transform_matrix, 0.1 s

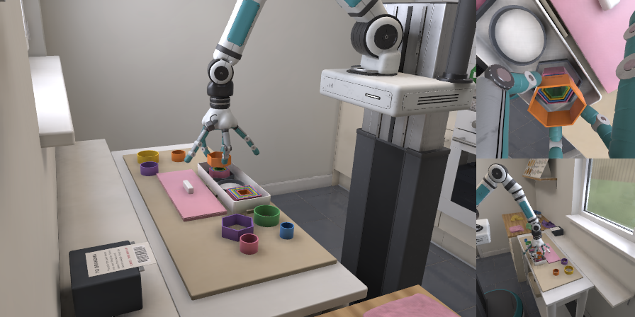R 491 -133 87, 0 0 -100, -3 -100 0, 67, tips 0 -41 147, 110 -35 132, 24 34 147, -24 34 147, -107 -35 134. Base. Camera 931 947 496, -40 -85 -34, -91 41 2
matrix: 1.000 -0.026 0.000 0.491 -0.026 -1.000 -0.001 -0.133 0.000 0.001 -1.000 0.087; gripper: 0.067; thumb: 0.000 -0.041 0.147; index: 0.110 -0.035 0.132; middle: 0.024 0.034 0.147; ring: -0.024 0.034 0.147; little: -0.107 -0.035 0.134
base: 0.000 0.000 0.000

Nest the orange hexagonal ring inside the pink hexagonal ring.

matrix: 1.000 -0.025 -0.001 0.491 -0.025 -1.000 -0.001 -0.131 -0.001 0.001 -1.000 0.078; gripper: 0.064; thumb: 0.000 -0.040 0.146; middle: 0.024 0.033 0.147; ring: -0.024 0.033 0.147
